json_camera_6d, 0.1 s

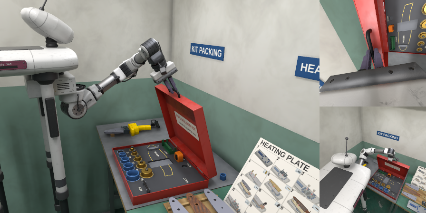R 63 -78 1148, 47 77 44, -81 57 -14, 10. Base. Camera 676, 1 -95 -30
{"arm": {"position": [0.063, -0.078, 1.148], "rotation": [0.356, 0.286, -0.889, -0.809, 0.571, -0.140], "gripper": 0.010}, "base": [0.000, 0.000, 0.000]}

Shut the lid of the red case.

{"arm": {"position": [0.014, -0.055, 1.134], "rotation": [0.357, 0.280, -0.891, -0.838, 0.517, -0.173], "gripper": 0.008}, "base": [0.000, 0.000, 0.000]}
